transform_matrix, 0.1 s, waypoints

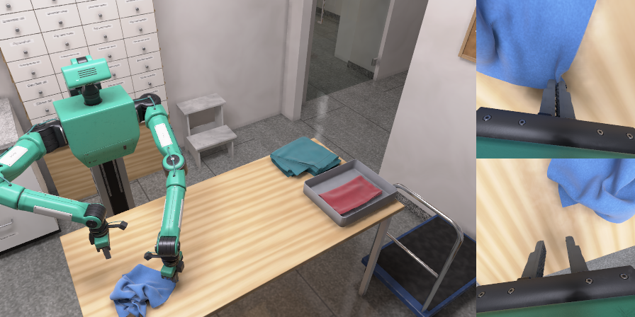R 602 -178 141, 1 0 -100, 97 -24 1, 31. L 772 23 17, -1 1 -100, -68 73 1, 3. Base. Camera 1702 -224 1369, -67 40 -62, 52 85 -1
right matrix: 0.237 0.971 0.008 0.602 0.971 -0.237 0.003 -0.178 0.005 0.007 -1.000 0.141; gripper: 0.031
left matrix: -0.730 -0.683 -0.007 0.772 -0.683 0.730 0.011 0.023 -0.002 0.012 -1.000 0.017; gripper: 0.003
base: 0.000 0.000 0.000

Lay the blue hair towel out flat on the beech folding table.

right matrix: 0.229 0.973 0.015 0.606 0.973 -0.229 0.007 -0.174 0.011 0.013 -1.000 0.133
left matrix: -0.732 -0.681 -0.013 0.775 -0.681 0.732 0.011 0.027 0.002 0.017 -1.000 0.031
